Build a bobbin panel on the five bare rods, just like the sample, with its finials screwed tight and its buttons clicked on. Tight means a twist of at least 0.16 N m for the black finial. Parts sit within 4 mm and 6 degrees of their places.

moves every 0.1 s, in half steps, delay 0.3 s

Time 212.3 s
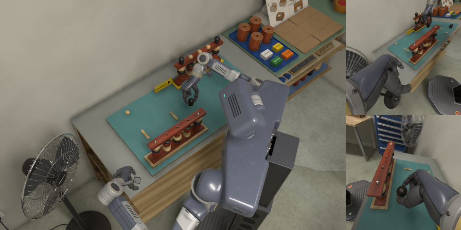C555 R523857527518592464410501456018t515523624i515568625m506544563r490541557l478541551e601821523 L461841406540591509522500402035t515487624i515418625m506457574r490460566l479461560e487802312

R440480417500468500500e422490526
R440480417500468500500e412488523
R442480416500468500500e408486519
R442480416498468501500e402484513
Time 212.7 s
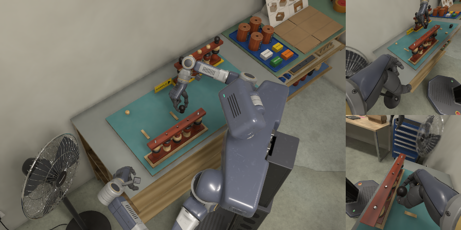C555 R508851507527592470426501433019t515523624i515568625m506545562r490542556l478541551e586819529 L461841406540591509522500402035t515487624i515418625m506457574r490460566l479461560e487802312

R440480417498468501500e393482504
R441482419500468500500e390480495
R443486418500468500500e389480483
R445492421498470501500e393480474
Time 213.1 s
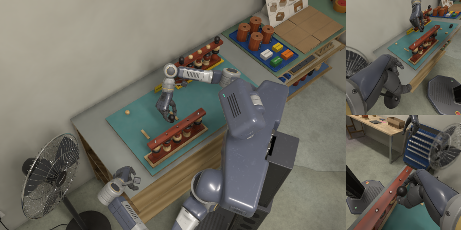C555 R497847491534591477442501418019t515523624i515568625m506545562r490542556l478541551e564815532 L461841406540591509522500402035t515487624i515418625m506457574r490460566l479461560e487802312

R451498427498472501500
R467506448501480502500
R482512471501488502500
R494514490
